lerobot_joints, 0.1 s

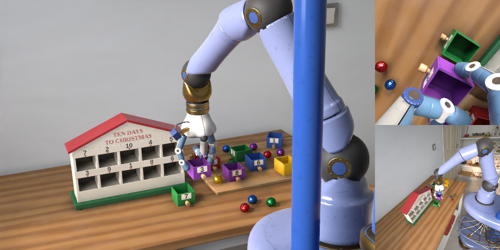R joints -53 22 -33 111 15 50 12, 438 177 109, 2 -1 -100, 100 1 2, 49, tips 0 28 102, 31 15 149, -31 15 149. Torso joints 475. Base. Camera -856 625 683, 90 -29 -32, -32 -95 -5
{"j1.pos": -53.4, "j2.pos": 21.8, "j3.pos": -33.4, "j4.pos": 111.5, "j5.pos": 14.6, "j6.pos": 50.2, "j7.pos": 12.2, "grip.pos": 34, "thumb_x.pos": 0.0, "thumb_y.pos": 28.0, "thumb_z.pos": 102.4, "index_x.pos": 30.8, "index_y.pos": 15.3, "index_z.pos": 148.5, "middle_x.pos": -30.8, "middle_y.pos": 15.3, "middle_z.pos": 148.6, "t1.pos": 474.9, "forward.pos": 0.0, "left.pos": 0.0, "turn_left.pos": 0.0}

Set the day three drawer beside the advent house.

{"j1.pos": -55.8, "j2.pos": 27.0, "j3.pos": -30.4, "j4.pos": 103.5, "j5.pos": 16.7, "j6.pos": 53.8, "j7.pos": 17.8, "grip.pos": 24, "thumb_x.pos": 0.0, "thumb_y.pos": 28.0, "thumb_z.pos": 102.4, "index_x.pos": 21.9, "index_y.pos": 13.8, "index_z.pos": 146.9, "middle_x.pos": -21.8, "middle_y.pos": 13.7, "middle_z.pos": 146.9, "t1.pos": 474.8, "forward.pos": -0.1, "left.pos": -0.1, "turn_left.pos": 0.0}
